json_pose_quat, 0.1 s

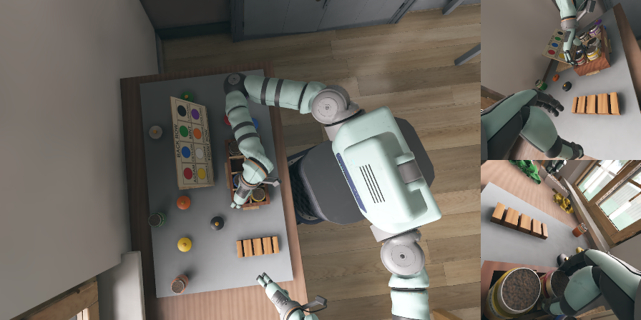R 460 -82 83, 0 0 -100, 84 54 0, 43, tips 13 10 104, 17 66 105, 3 66 105. L 474 200 164, 0 0 -100, -50 86 0, 59, tips 12 -3 104, 18 -75 105, 3 -75 105. Base. Camera 469 -70 1105, -5 -13 -99, -93 38 0
{"right": {"position": [0.460, -0.082, 0.083], "rotation": [0.000, -0.480, -0.877, -0.002], "gripper": 0.043, "thumb": [0.013, 0.010, 0.104], "index": [0.017, 0.066, 0.105], "middle": [0.003, 0.066, 0.105]}, "left": {"position": [0.474, 0.200, 0.164], "rotation": [0.001, -0.261, 0.965, 0.000], "gripper": 0.059, "thumb": [0.012, -0.003, 0.104], "index": [0.018, -0.075, 0.105], "middle": [0.003, -0.075, 0.105]}, "base": [0.000, 0.000, 0.000]}

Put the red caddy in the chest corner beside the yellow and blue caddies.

{"right": {"gripper": 0.049, "thumb": [0.013, 0.007, 0.104], "index": [0.018, 0.069, 0.105], "middle": [0.003, 0.069, 0.105]}, "left": {"gripper": 0.060, "thumb": [0.012, -0.002, 0.104]}}
